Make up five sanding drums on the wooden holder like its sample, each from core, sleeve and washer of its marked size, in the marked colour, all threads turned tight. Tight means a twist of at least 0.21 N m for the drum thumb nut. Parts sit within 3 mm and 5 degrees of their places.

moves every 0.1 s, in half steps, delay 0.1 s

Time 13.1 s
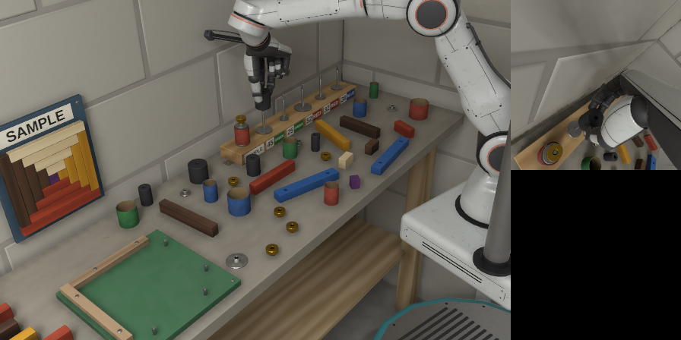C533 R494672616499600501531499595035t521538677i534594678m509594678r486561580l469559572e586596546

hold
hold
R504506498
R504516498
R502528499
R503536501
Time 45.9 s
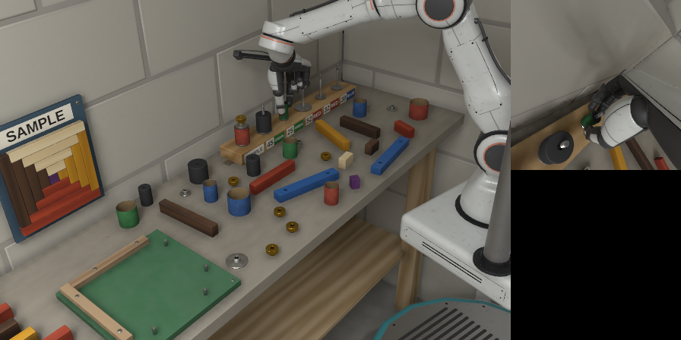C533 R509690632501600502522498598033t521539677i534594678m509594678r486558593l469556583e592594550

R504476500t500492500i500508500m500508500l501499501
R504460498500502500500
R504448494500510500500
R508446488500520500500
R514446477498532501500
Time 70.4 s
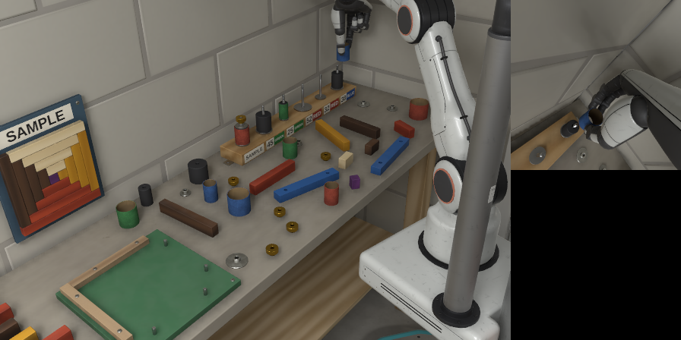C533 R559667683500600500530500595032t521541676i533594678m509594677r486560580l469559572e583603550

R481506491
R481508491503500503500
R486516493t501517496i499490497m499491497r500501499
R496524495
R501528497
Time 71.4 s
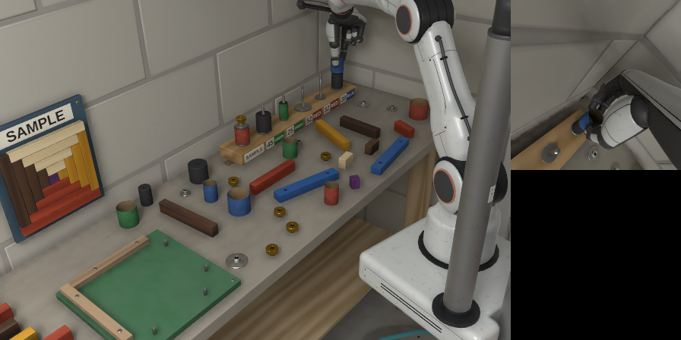C533 R555676681498600502530498595032t521540676i534593678m508594677r486561579l469559572e582602549

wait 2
R502500499
R503504501
R503508501
R502508499
R501508497499500498500
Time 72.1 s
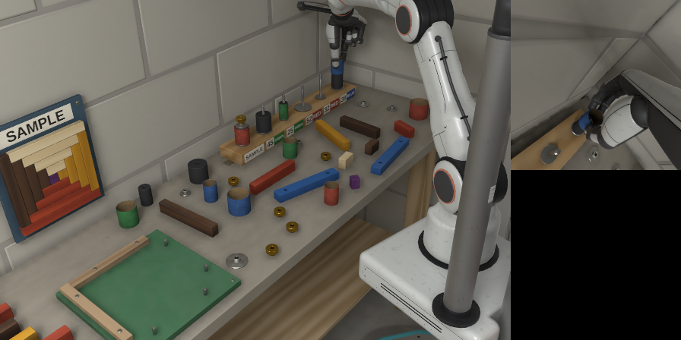C533 R555677682498600502530498595032t521540676i534593678m508594677r486561579l469559572e582602549

R501510497
R502514499
R501518497
R502498499500500500500
hold
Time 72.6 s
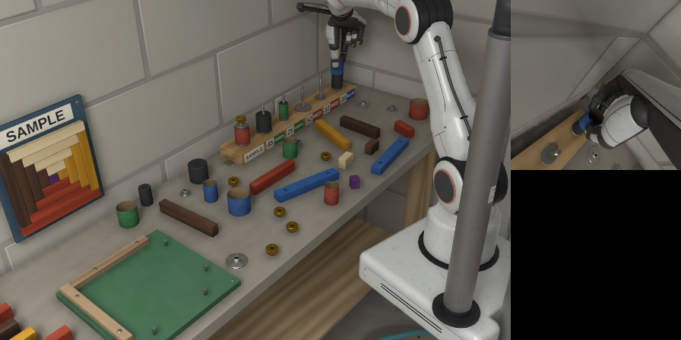C533 R555677682499600502530498595032t521541676i534594678m508594677r486561579l469559572e582603549

R501500497
hold
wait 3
R502498495
R501496493
R502498495
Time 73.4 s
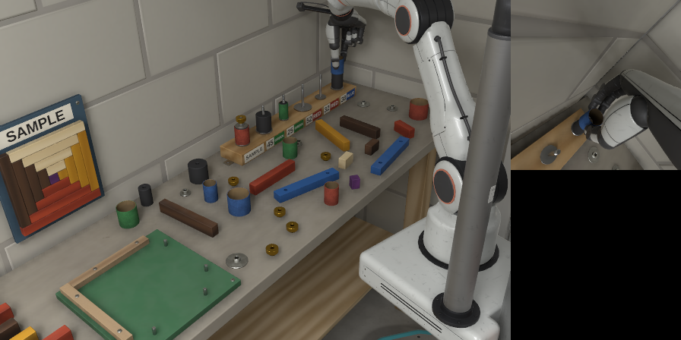C533 R555677682499600502530498595032t521540676i534593677m508594677r486561579l469559572e582602549

R501500497
R501506497
R501508497
R501508497
R501508497
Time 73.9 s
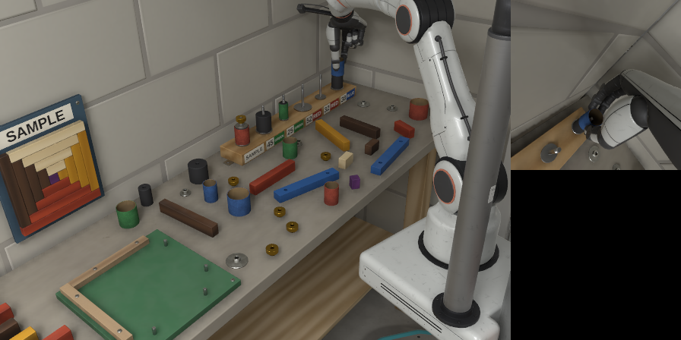C533 R555679681499600502530498595032t521540676i534593677m508594677r486561579l469559572e582602549

R499510498
R500510500
R502508499
R501508497
R501508497500500500500
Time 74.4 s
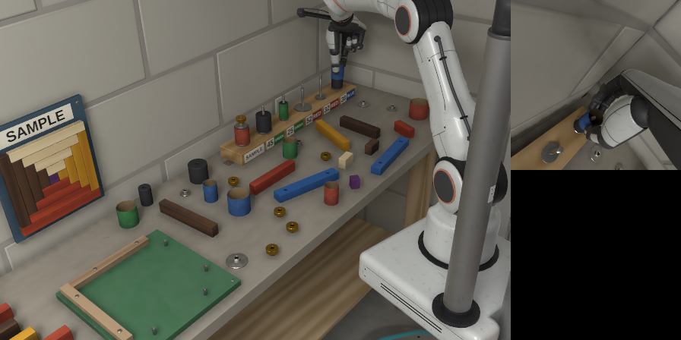C533 R555682681499600502530498595032t521540676i534593677m508594677r486561579l469559572e582603549

R501508497
R501508497
R501508497
R501510497
R502510499
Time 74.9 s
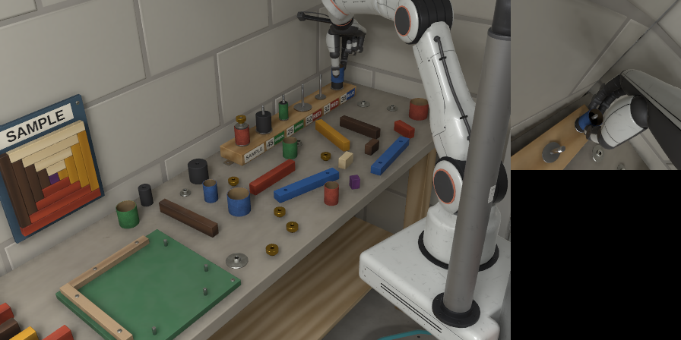C533 R555684681499600502530498595032t521540676i534593677m508594677r486561579l469559572e582603550

R502510499
R501508497
R501508497
R501508497
R501510497
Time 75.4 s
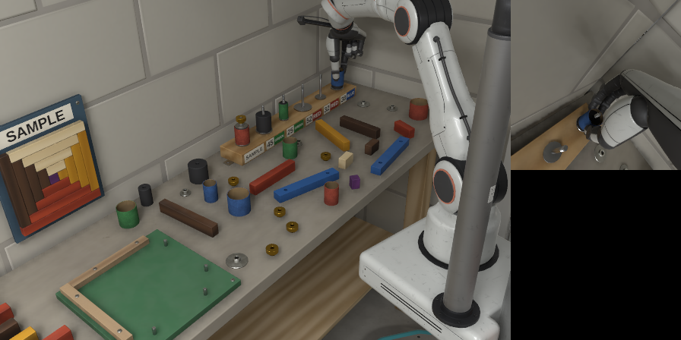C533 R555687681499600502530498595032t521540676i534593677m508594677r486561579l469559572e582603550

R501510497
R502510499
R502508499
R501506497t502519495m500493498
hold
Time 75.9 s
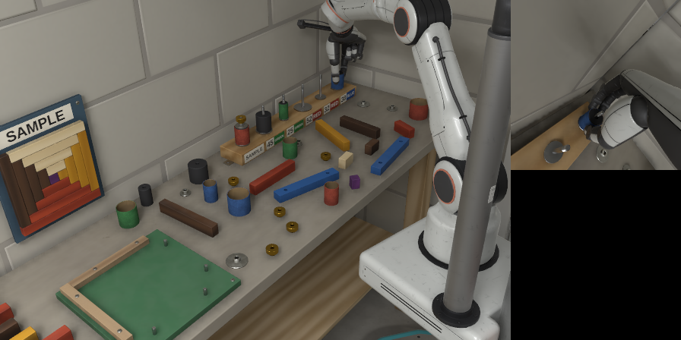C533 R555690682499600502530498595032t521540676i534593677m508593677r486561579l469559572e581604551

hold
R502498499
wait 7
Rt501516496i499493498m500494498
Rt500507498i500497499m500497499
Rt500499500i500501500m500501500
Rt500499500i500501500m500501500
Rt500499500i500502500m500502500
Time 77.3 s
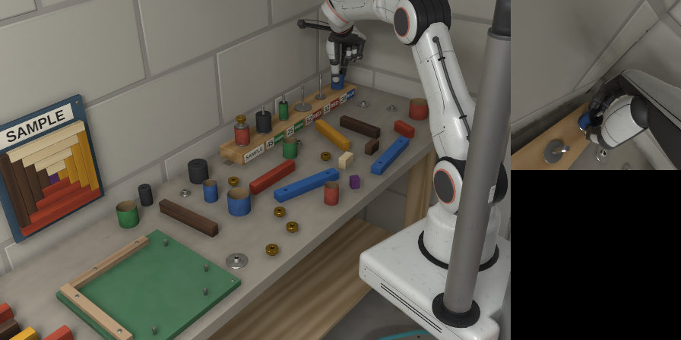C533 R555690682499600502530498595035t521539676i534595677m508595677r486561579l469559572e581604551

Rt500498500i500502500m500502500r501500500l499500500
Rt500496500i500504500m500504500
Rt500496500
R499496498m500502500r499499502l502499503
Rt500498500r500495505l501499504
Rr499497509l502497508
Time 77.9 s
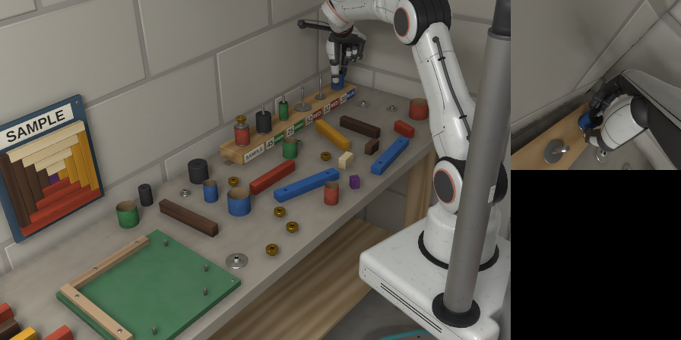C533 R555690682499600502530499595044t521534676i534599677m509599677r486560581l469559574e581604551

Rm500501500r500499505l500499505
Rr500500504l500500504
Rt501500500i499501500r500500503l500500502
Rr500499504l501500502
Rt501498500i500503500m500502500l501500502
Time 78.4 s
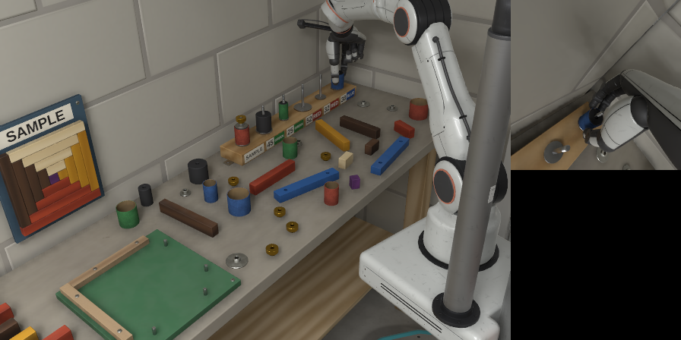C533 R555690682499600502530499595045t521533676i534600677m509600677r486557589l469557581e581604551

R501486497t500492500i500508500m500508500r500500503l501500502
R501470497t500491500i500508500
R498444496r500501502l500499501
R495426493l500499501
R487408484
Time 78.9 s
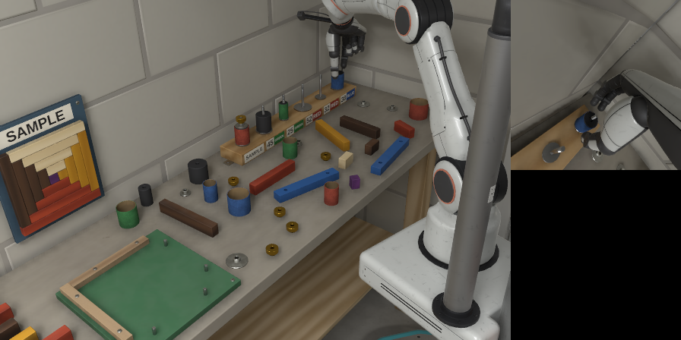C533 R555681681499600502530498595062t521525676i533608678m509608677r486557593l470556583e582603549

R476400473l501499501
R460410456
R447430440497500499500
R432456425
R421480414
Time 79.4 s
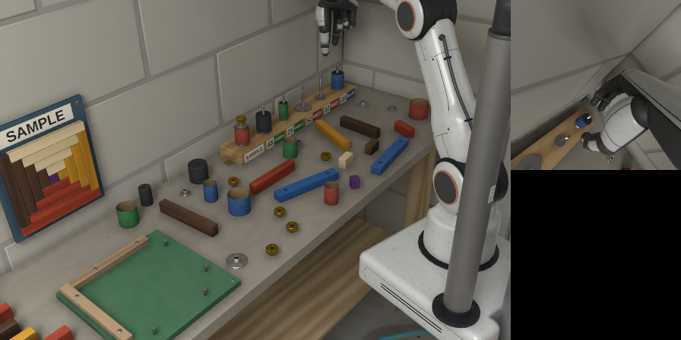C533 R545659670499600502530498595063t521524676i533608678m509608677r486557594l470555585e581597541

R416500407
R416512407
R418518409
R415520406
R416518407
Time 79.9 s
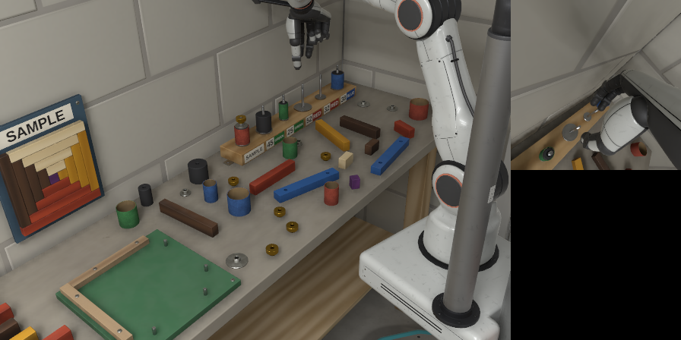C533 R522660646499600502531498595063t521524676i533608678m509608677r486557594l470555585e577592528

R416520409496500500500
R416520407
R416520407
R417520407
R418520409
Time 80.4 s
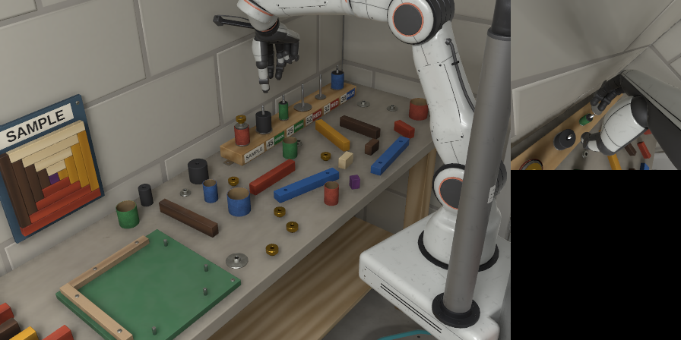C533 R498666620500600502531498595063t521524676i533608678m509608677r486557594l470555585e572590520

R417518411
R416518409
R419520410496498500500
R419520410
R419520410
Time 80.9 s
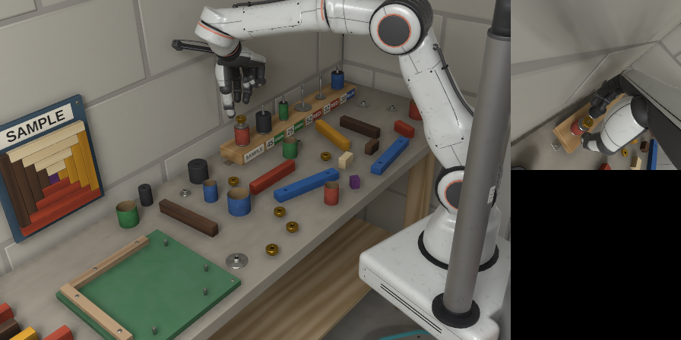C533 R475671596500600501530499595063t521524676i533608678m509608677r486557594l470555585e562593516

R418524409
R424532417
R436540429
R451546445
R466548460
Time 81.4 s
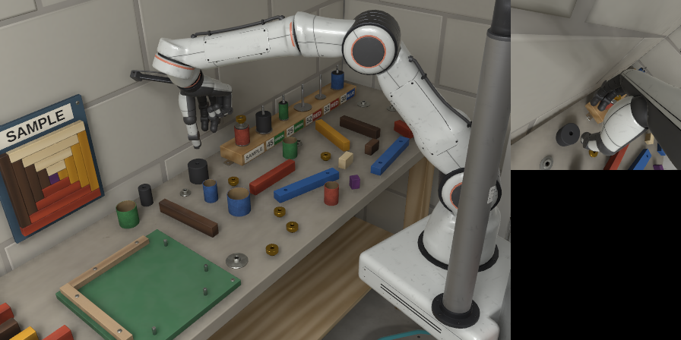C533 R454680573501600501530499595063t521524676i533608678m509608677r486557594l470555585e548600511

R481542475
R491532489
R498518496
hold
hold
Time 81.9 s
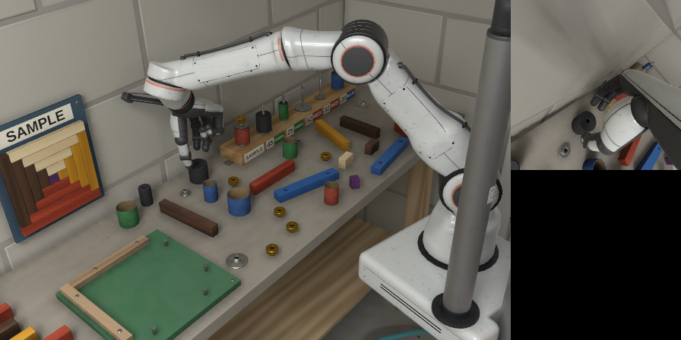C533 R449689569500600500530500595063t521524676i533608678m509608677r486557594l470555585e543604510

hold
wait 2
R504498500
hold
R504498500
hold
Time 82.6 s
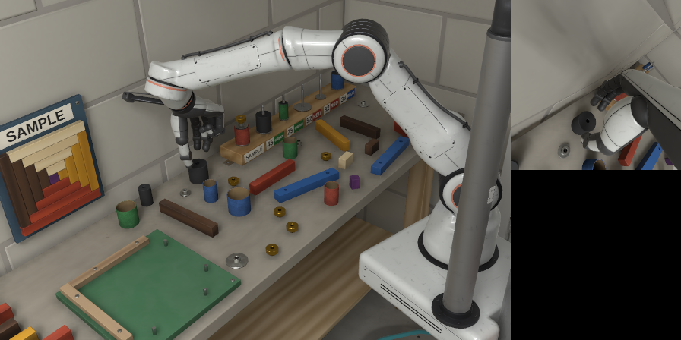C533 R450689569500600500530500595063t521524676i533608678m509608677r486557594l470555585e543604510

hold
R505508502
R506522504
R504532505
R503536501
R504532498
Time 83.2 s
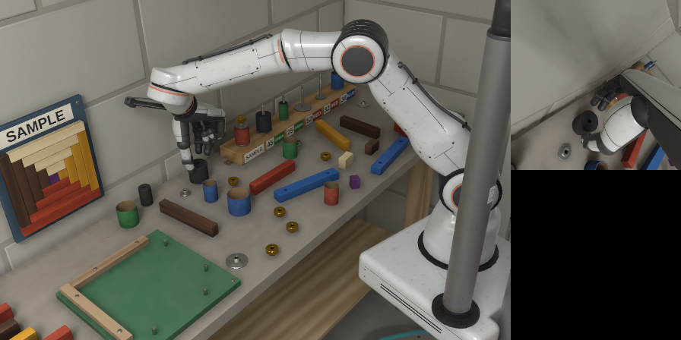C533 R450694570500600500530500595063t521524676i533608678m509608677r486557594l470555585e542605511

R504524498
R502510499
hold
hold
hold
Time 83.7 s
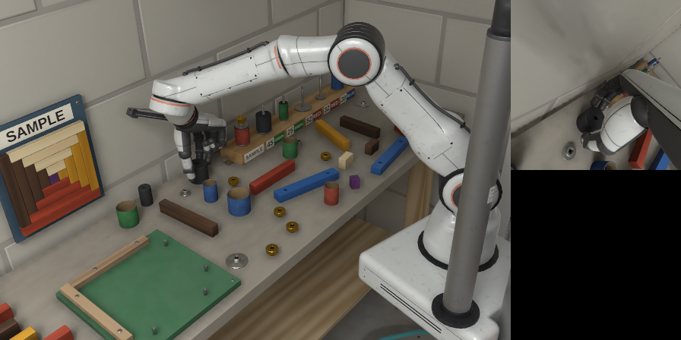C533 R450699570500600500530500595063t521524676i533608678m509608677r486557594l470555585e541606511

Rt500503500i500498500m500498500
Rt500505500i500496500m500496500
hold
Rt500504500i500496500m500496500
Rt500504500i500497500m500496500
Ri500497500m500496500
Rt500504500i500497500m500496500
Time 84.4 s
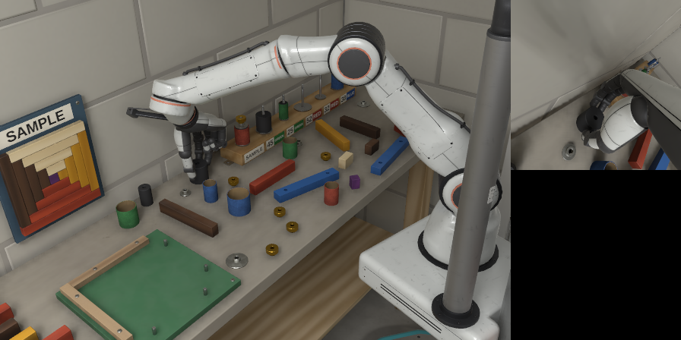C533 R450699570500600500530500595052t522530676i533603678m509602677r486557594l470555585e541606511

Rt500499500i500497500m500496500
Ri500497501m500496501
Ri500497500m500501500
Ri500496500
Ri500495500
Rt500506500i500498500m500497500
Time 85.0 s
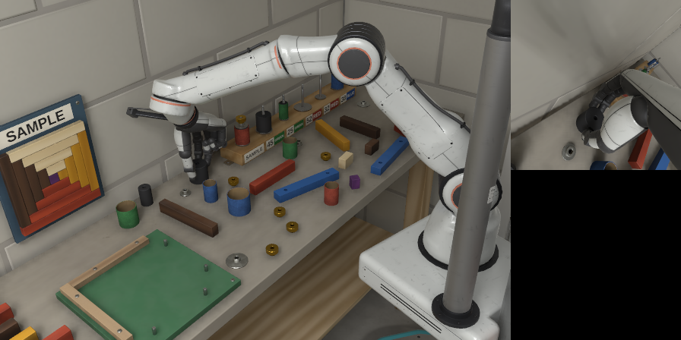C533 R450699570500600500530500595048t521529677i534598678m508599678r486557594l470555585e541606511

Rt501516497i499495498m500492498r499500497l500501497
Rt502525495i499491497m500488497r499500496l501500496
Rt502525494i498488497m500489497r500500496l501501496
Ri498486497m500488496r500500496l501501496
Rr500500496
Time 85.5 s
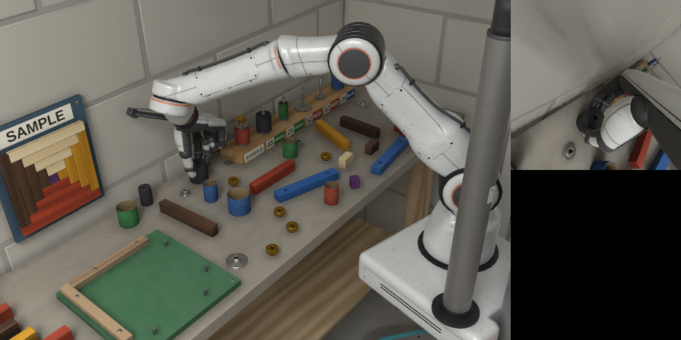C533 R450699570500600500530500595043t522533676i534597678m509597677r486557590l470556581e541606511

Rr500501496l500501497
Rt501524494r500501496l500501497
hold
Ri499487497r500501496l500501497
R504490500
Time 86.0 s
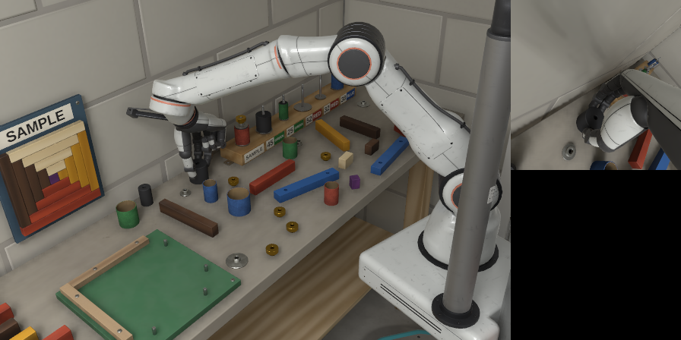C533 R450699570500600500530500595042t522533676i533597678m509596677r486558584l470558576e541606511

R504480500r499501497l500501497
R502472499
R502466499r499502498
R504456500
R506444504
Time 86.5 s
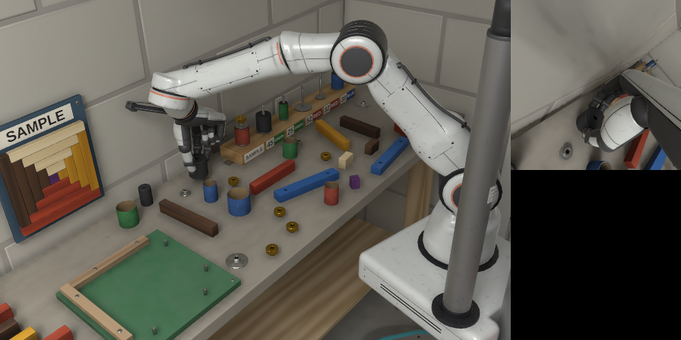C533 R450695570500600500530500595042t522533676i534597678m509596677r486559580l469559573e543605511

R510430509
R518418516
R533410532
R547414545
R562428559
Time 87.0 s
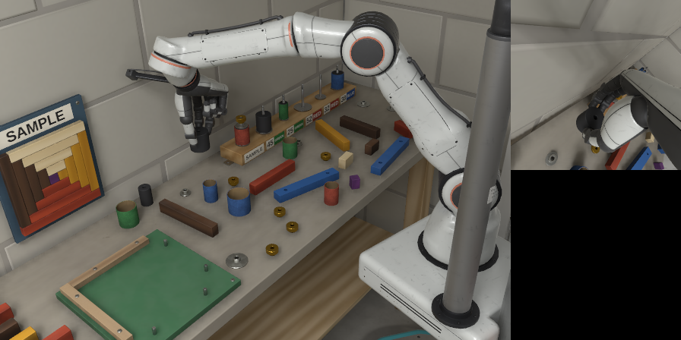C533 R454675574500600500530500595042t522533676i534597678m509596677r485560580l469559572e548600511

R572450569
R581474579
R588488585
R590498586
R591500588502502499500
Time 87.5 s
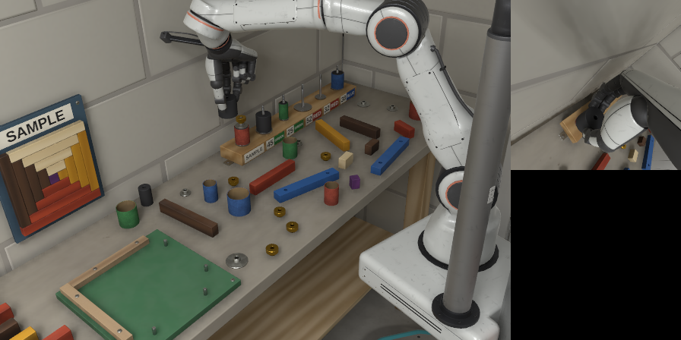C533 R474664594500600499530501596042t522533676i534597678m509596677r485560580l469559572e562593515

R591502588
R590502586
R591502588
R590502586
R590502586
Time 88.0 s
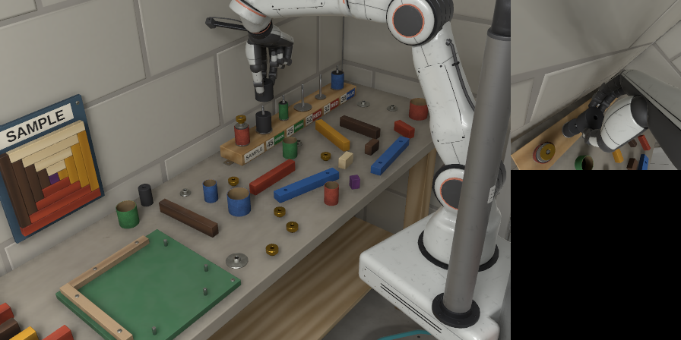C533 R498665618500600499530501595042t522533676i534597678m509596677r485560580l469559572e572590519

R590502586
R584502582
R577502576
R563500562
R551500548
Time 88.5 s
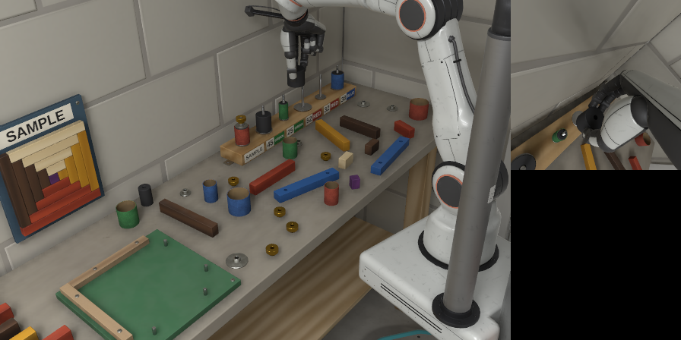C533 R522666641500600499530501595042t522533676i534597678m509596677r485560580l469559572e577591526

R539500536
R526500526
R512498512
hold
hold
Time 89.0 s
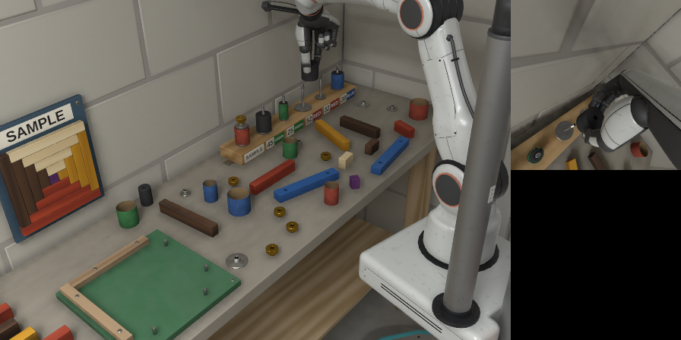C533 R531667651500600499530501595042t522533676i534597678m509596677r485560580l469559572e579592529

Rt502524495r500501499
hold
hold
R501498497
hold
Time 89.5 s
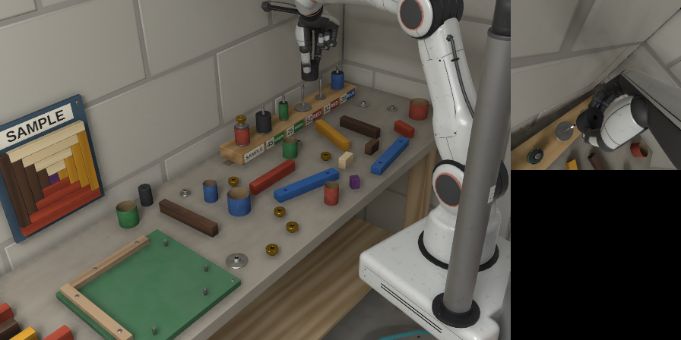C533 R531667650500600500530500595042t522533677i534597678m509596677r486561579l469559572e579592529

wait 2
R498498496
R494498496
R492498497
R492498497499500503500
R491498495
